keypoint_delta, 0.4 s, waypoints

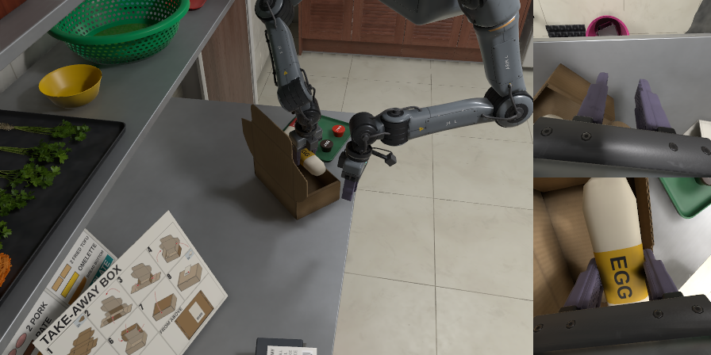R 69 1037 1246, -3 98 20, 85 -8 52, 50. L 185 992 1030, -12 99 -7, -40 -11 -91, 36. Base. Camera 1155, -3 67 74, 100 5 0

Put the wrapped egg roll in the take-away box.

R500541501507501503499501498 L500500500 B500500500
